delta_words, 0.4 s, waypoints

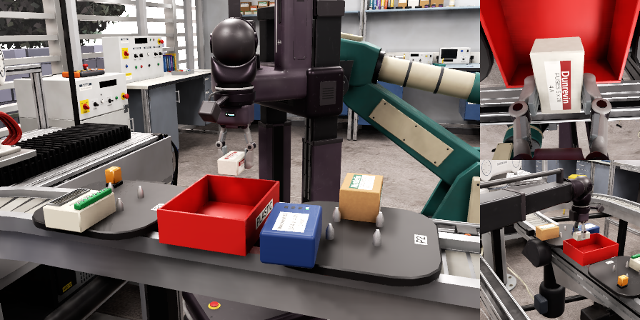R -11 209 733, 0 100 0, -94 0 35, 34. Camera 304, -1 27 96, 100 2 0

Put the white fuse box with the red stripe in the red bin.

R down 23 tipaway 0 close 3
